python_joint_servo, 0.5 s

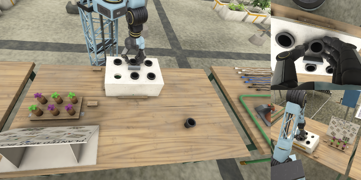R joints 48 31 20 129 -19 23 -68, 489 -239 165, 2 4 -100, 58 81 5, 51, tips 0 -36 175, 30 30 177, 0 38 179, -30 30 177. Torso joints 581. Camera 859 -771 716, -30 51 -81, 77 63 12
arm.servo_j([0.834, 0.539, 0.343, 2.253, -0.327, 0.398, -1.180])
arm.gripper.move(0.051)
arm.move_thumb(0.000, -0.036, 0.175)
arm.move_index(0.030, 0.030, 0.177)
arm.move_middle(0.000, 0.038, 0.179)
arm.move_ring(-0.030, 0.030, 0.177)
torso.move(0.581)

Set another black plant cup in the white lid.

arm.servo_j([0.853, 0.510, 0.367, 2.250, -0.309, 0.431, -1.194])
arm.gripper.move(0.061)
arm.move_thumb(0.000, -0.042, 0.175)
arm.move_index(0.030, 0.037, 0.177)
arm.move_middle(0.000, 0.044, 0.178)
arm.move_ring(-0.030, 0.038, 0.177)
